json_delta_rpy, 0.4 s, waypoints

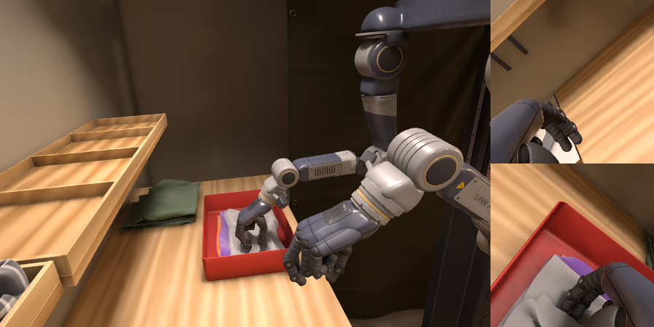R 450 -184 50, -6 0 -100, 100 -7 -6, 21, tips 15 29 125, 24 64 125, 6 65 125, -10 40 66, -21 40 60. L 393 208 252, 11 -1 -99, -99 11 -11, 32, tips 15 -23 124, 24 -70 125, 6 -70 125, -10 -41 66, -21 -39 59. Base. Camera 529 587 596, -8 -93 -35, -99 11 -6

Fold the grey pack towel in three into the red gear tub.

{"right": {"position": {"x": -0.9, "y": 0.5, "z": -0.4}, "rotation": {"roll": 0.0, "pitch": -1.0, "yaw": 0.0}, "grip": 0.06, "thumb": {"thumb_x": 0.1, "thumb_y": 7.9, "thumb_z": 0.0}, "index": {"index_x": 0.0, "index_y": -7.9, "index_z": 0.1}, "middle": {"middle_x": 0.0, "middle_y": -7.9, "middle_z": 0.0}, "ring": {"ring_x": 0.6, "ring_y": 0.0, "ring_z": -0.4}, "little": {"little_x": 0.3, "little_y": 0.0, "little_z": -0.5}}, "left": {"position": {"x": 0.1, "y": 0.1, "z": 0.0}, "thumb": {"thumb_x": 0.1, "thumb_y": 0.7, "thumb_z": 0.3}, "middle": {"middle_x": 0.0, "middle_y": 0.6, "middle_z": -0.3}, "ring": {"ring_x": 0.0, "ring_y": 0.0, "ring_z": -0.3}, "little": {"little_x": 0.4, "little_y": -0.1, "little_z": 0.0}}}
